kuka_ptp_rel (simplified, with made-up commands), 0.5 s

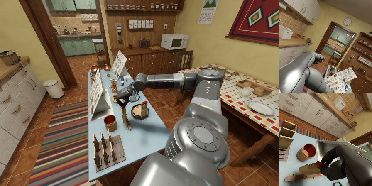R joints 94 92 -104 115 79 -41 -2, 412 -412 221, 11 -9 -99, 90 44 6, 3, tips 15 37 125, 24 55 126, 6 55 125, -10 42 56, -22 41 51. L joints 50 13 -16 118 42 -70 75, 497 12 527, 22 -93 -28, -96 -14 -26, 96, tips 15 12 123, 21 -106 124, 4 -106 125, -13 -107 122, -28 -104 102. Torso joints 382. Base. Head -55 37. Camera 42 -73 688, 46 -65 -60, -81 -58 0

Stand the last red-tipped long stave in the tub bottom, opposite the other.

R: PTP_REL {A1 -1.24, A2 -1.36, A3 2.03, A4 -7.27, A5 -10.78, A6 -3.98, A7 19.26}
R: GRIP(0.0)
